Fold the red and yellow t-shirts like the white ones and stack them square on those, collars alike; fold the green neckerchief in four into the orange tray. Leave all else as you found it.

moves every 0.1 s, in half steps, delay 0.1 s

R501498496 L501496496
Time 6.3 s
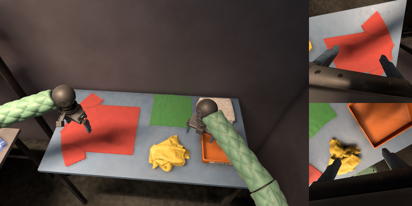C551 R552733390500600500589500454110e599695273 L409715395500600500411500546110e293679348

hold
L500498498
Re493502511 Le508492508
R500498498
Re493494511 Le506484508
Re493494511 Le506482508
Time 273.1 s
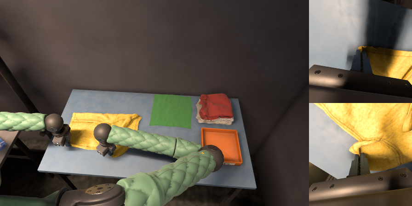C551 R438772388500600500558500581003e559724357 L376773403500600500509500600003e259678374

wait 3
R500494508496492499500 L499498504496500501500
R500480518490486500500 L498488508491500502500
R500472525487482501500 L499484512487500501500
R498466524487480501500 L499480512485500501500
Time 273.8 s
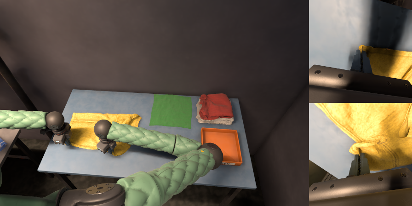C551 R438770391501600495553504585003e558724359 L375772404499600495509505599003e260678375

R498462526485478501500 L500480510485498501500
R497462528484476500500 L499480512485498502500
R499464531483476502500 L499480512485500502500
R498464533483476504500 L499480514483500502500
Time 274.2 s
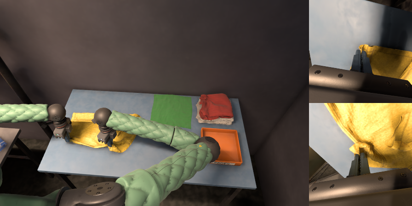C551 R437763397502599484537515592003e555720365 L376768407498599484508516598003e262676377

R498464534481474503500 L500480516481500502500e519498515
R499464537481472503500e479472544 L500482516481498502500e522498518
R500470535480472505500e482458547 L500484516481498502500
R500478535482474508500e483456543 L498486516481500502500
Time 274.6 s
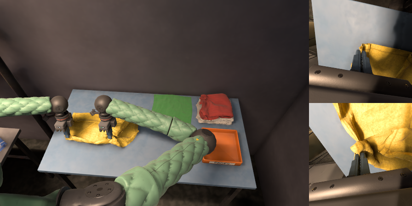C551 R438756405503595470518529594003e552716372 L376764411497595470507530595003e266675379

R498490534481474510500e479462542 L498492516481500502500
R497498536479474509500e475466541 L500500516483498502500
R499508537479474509500e472474538 L500504516481498502500
R499514537481476510500e467490533 L498506516481500502500
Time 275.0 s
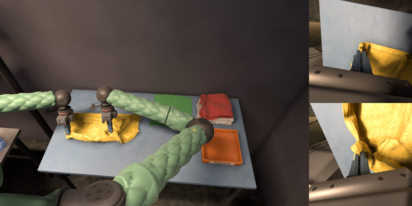C551 R438755414504590456497544590003e549707380 L376763415496590457506543590003e270676382

R498518533481478512500e468494531 L498510516483500502500
R498518533481478512500e467486535 L500508516483500502500
R499518531483478512500e464482536 L499508514483500502500
R497518530485480513500e463486534 L499508512485500502500
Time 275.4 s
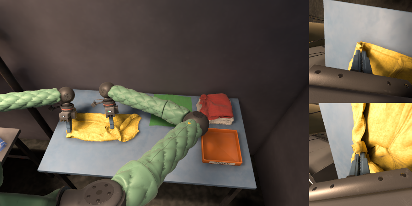C551 R438759422505583444478556580003e544703387 L376766420495583445506555583003e276679385

R499518529487484511500e464496528 L499508512487498503500
R500516525487484511500e462496530 L500506510487500501500
R499514522487486511500e464490530 L500506510487500501500
R497512520489488510500e465496526 L498504508489500501500
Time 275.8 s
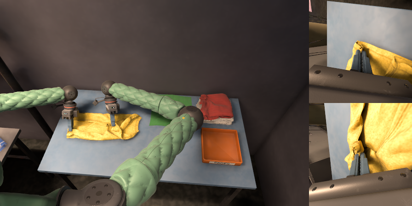C551 R438763428506576435463562569003e538700392 L376768423494577436504564577003e281682387

R497506512495492505500 L499502504
hold
L499498498500500500500
hold
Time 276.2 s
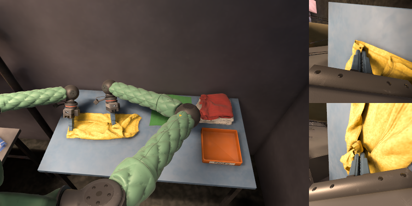C551 R437765430506574433457563565003e535698395 L376768424494574434504567574003e284684389

L499498498
hold
R501498496500502500500
R505498495500506502500
R508500494501508504500 L499498498
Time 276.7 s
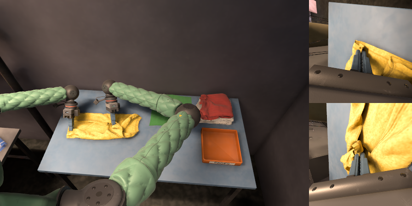C551 R438765430506574433458563565003e535698394 L376769424494574433504567574003e284684389

R510500494502510507500 L499500498
R508500494501510504500
R505498495501508504500
R501498496
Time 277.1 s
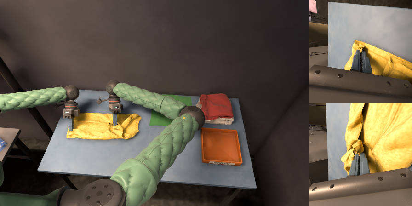C551 R440766429499574433460561569003e540699391 L376769424494574433504567574003e284684388

hold
hold
R501492496500500500509 L499494496500500500509
R502488492500500500517 L498490491500500500517
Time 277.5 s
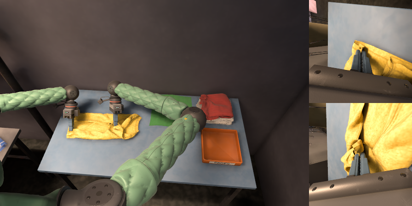C551 R440766429497574433460560569003e541699390 L376769424494574433504567574003e284684388

R502488490 L498488491
R502490492 L498490491500500500513
R501492494 L499492494
R500494498
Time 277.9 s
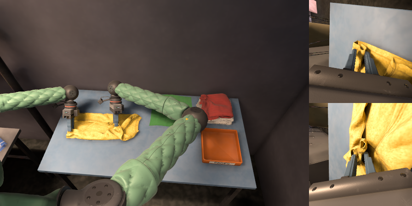C551 R441764428497574433460560569020e542698390 L376767423494574433504567574022e283684388

R498494510 L500494508
R495490521500500500503 L501492521
R494482532500500498503 L502486533
R497474536502500499504 L503480540502500500500e533492516
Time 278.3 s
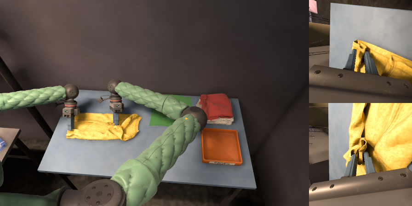C551 R441763430496574433460560569020e541698390 L376766425494574433504567574022e284683389

R500468533508502500500 L500472541511500499500e523482514
R504466526515504499500 L499466537517502496504e507478506
R505464520519506498500 L495460530524504494500e497476503
R506466516523506499503 L494458525527506492507e488470499
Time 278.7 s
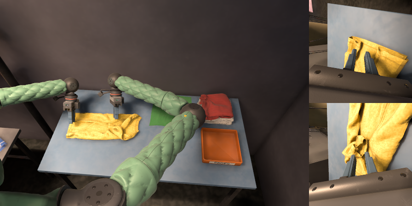C551 R441758438496578437462557573024e540695392 L377762434494578438505562578022e286679391

R507472512523506499500 L491464520525508490500e481478493
R510476509520506501500 L488470514524512487500
R511480505520506501500 L487474511522516487500
R512482503520508501500 L485478509520518484504
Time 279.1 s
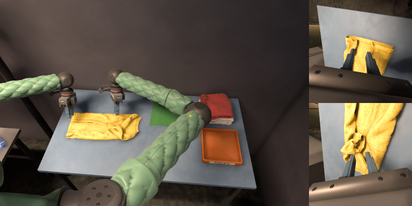C551 R443752441493587451465544583027e545690390 L375754439497589454514546588029e279672388

R510484500518508500500 L486480505518518484500
R513486499518506500500 L484480504518518484500
R511486499518506500500 L486480505520520486500
R511486499516508500500 L487482503519518488503
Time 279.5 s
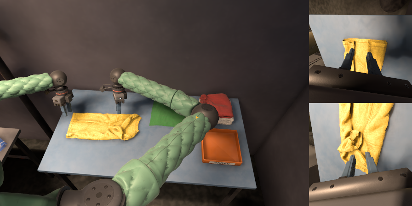C551 R446749442491593465470531590027e552688385 L372750441503595468531530590033e271670384

R509490498514506501500 L489486501515514489500
R504494499510504500500e502496499 L492490500510510494500
R500496498 L494494499505506497500
hold
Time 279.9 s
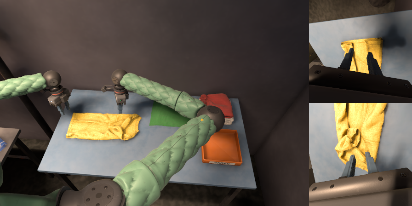C551 R448747442489596475474522594027e556686381 L370747441506597478543517589036e266669380

R499498498
hold
R499496496
R498496491501508496500
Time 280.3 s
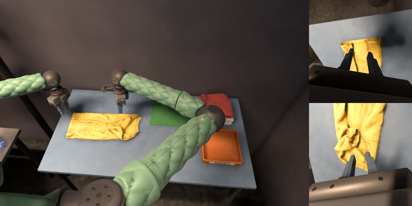C551 R448747442489596475474521594027e556685381 L370747441507597479544516588036e265669380

R496498484504516493500
R493500480504524491500
R492502475505530489500
R492502475507534489500
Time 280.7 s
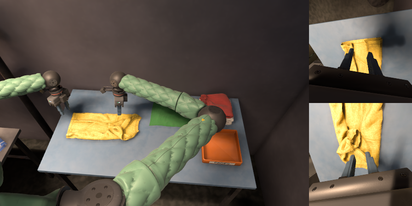C551 R447748439491597479489520597027e557685381 L370747441507597479544516588036e265669380

R492502475507534489500
R492502475506534491500
R493504478506534491500e495500505
R493504478506534491500
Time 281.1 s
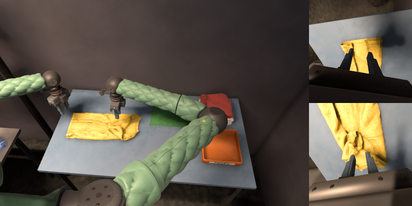C551 R446749434494599486516515598027e558686379 L370747441507597479544517588036e265669380

R491504477506534491500
R489506477506534493500
R491506477508534494500
R491506479508534494500
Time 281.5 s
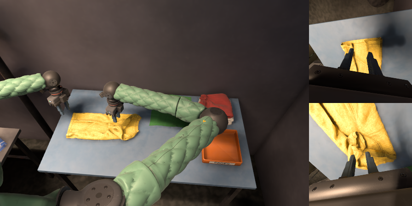C551 R444751430497600492541509591027e559686379 L370747441507597479544517588036e265669380

R491508479507536496500
R491510479507536496500
R491512477505534497500
R491516477505534497500
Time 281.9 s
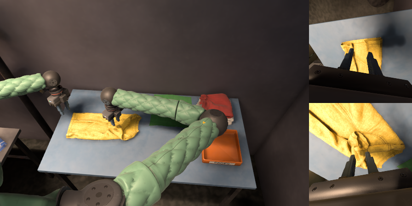C551 R443753426499600497561503579027e559688378 L370747441507597479544517588036e265669380

R492522482505532497500
R493526486502524499500
R496524491500514500500e493512504
R499512496500506500500
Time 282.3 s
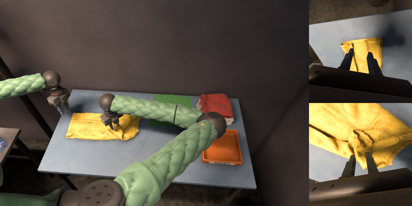C551 R441759422500600500578500562027e558692377 L370747441507597479544517588036e265669380

hold
R499498496
hold
hold
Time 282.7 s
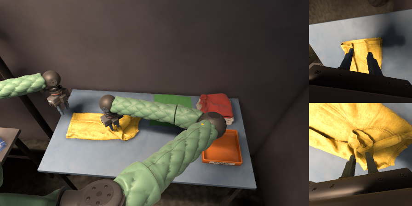C551 R441760422500600500579500561027e558692377 L370747441507597479544517588036e265669380

hold
R504496499500508500503
R508496500500514500504
R513496499500520500500
R515498499500524500500
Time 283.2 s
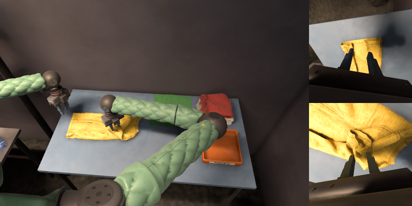C551 R442760422500600500582500557031e559692377 L370747441507597479544517588036e265669380

R515498499500524500500
R513498499500524500500
R511504499500524500500
R511512499500520500500
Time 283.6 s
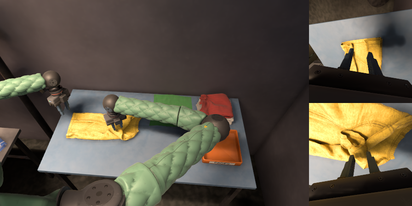C551 R446760422500600500591500541031e561692374 L370747441507597479544516588036e265669380

R506516499502512500500
R500518498
R497514497
R499508498
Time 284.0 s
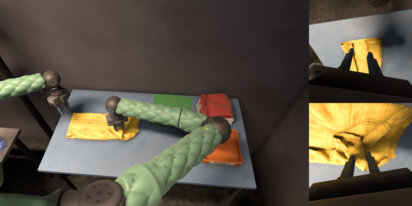C551 R447764422500600500595500532031e562693372 L370747441507597479544517588036e265669380

hold
hold
hold
R499500498500500498496
R497500497500500498491
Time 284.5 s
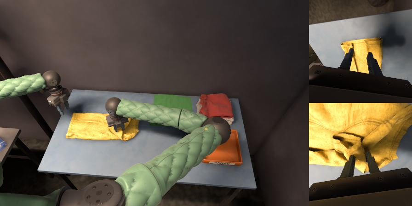C551 R447766422500600500595500532031e562694372 L370747441507597479544517588036e265669380

R497500497
hold
hold
R499496498500500500492
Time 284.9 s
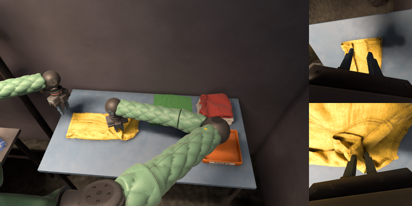C551 R447766422500600500595500532022e562694373 L370747441507597479544517588036e265669380

hold
R496496499500500500503
hold
hold
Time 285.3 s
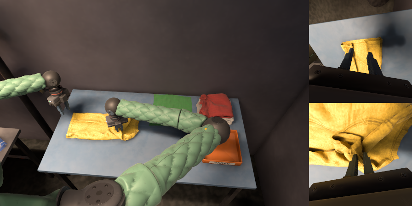C551 R447766422500600500595500532014e562694373 L370747441507597479544517588036e265669380

R499498498500500500493
hold
R499496498500500500493
R499496498
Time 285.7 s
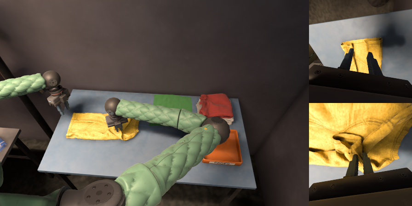C551 R447766422500600500595500532013e562694373 L370747441507597479544517588036e265669380

R499496498500500500495
R499498498500500500495
hold
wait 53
R500490500499502504500
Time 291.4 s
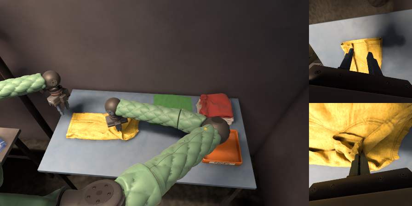C551 R447766422500600500595500532003e562694373 L370747441507597479544517588036e265669380

R503482505498502508500
R506478510495504511500
R507478512492504517500
R510482517493504521500e516486485
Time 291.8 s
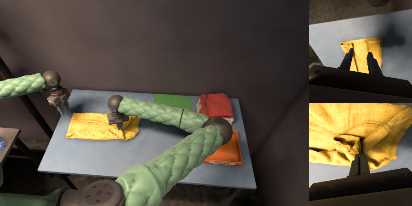C551 R448763424493600497595507530003e564693371 L370747441507597479544516588036e265669380

R514488518493504521500e516490483
R514490520493506521500
R514494520493506521500
R513498522492504523500
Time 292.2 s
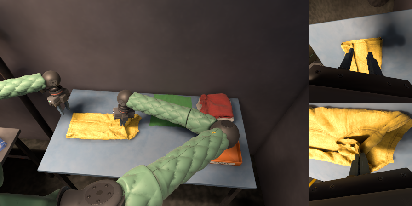C551 R451761428477597492594524525003e568691366 L370747441507597479544517588036e265669380

R511500523494502525500
R507504522496502524500
R504512517497502520500
R501512513498500516500
